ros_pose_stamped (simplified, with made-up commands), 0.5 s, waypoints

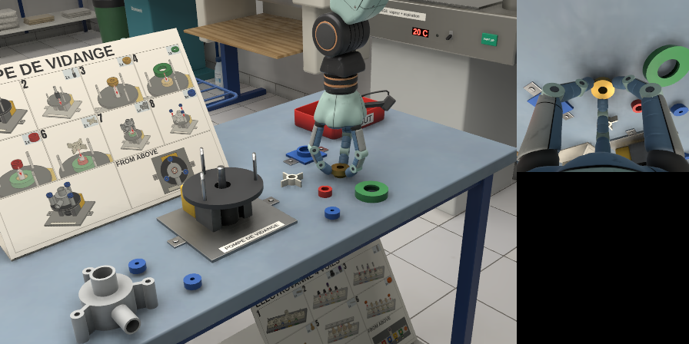R 467 22 21, 0 0 -100, -49 87 0, 31, tips 0 -23 146, 21 12 146, -20 11 147. Base. Camera -247 751 514, 72 -54 -44, -62 -78 -5
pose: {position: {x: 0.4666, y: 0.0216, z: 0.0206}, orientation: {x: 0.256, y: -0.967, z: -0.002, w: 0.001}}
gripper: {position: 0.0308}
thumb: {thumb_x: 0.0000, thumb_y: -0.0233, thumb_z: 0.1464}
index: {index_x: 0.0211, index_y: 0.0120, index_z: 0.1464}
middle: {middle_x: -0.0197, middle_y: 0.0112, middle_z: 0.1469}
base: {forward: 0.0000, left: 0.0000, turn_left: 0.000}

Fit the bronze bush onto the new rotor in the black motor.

pose: {position: {x: 0.4665, y: 0.0226, z: 0.0507}, orientation: {x: 0.256, y: -0.967, z: -0.002, w: 0.001}}
gripper: {position: 0.0151}
thumb: {thumb_x: 0.0000, thumb_y: -0.0145, thumb_z: 0.1427}
index: {index_x: 0.0110, index_y: 0.0067, index_z: 0.1424}
middle: {middle_x: -0.0079, middle_y: 0.0045, middle_z: 0.1411}
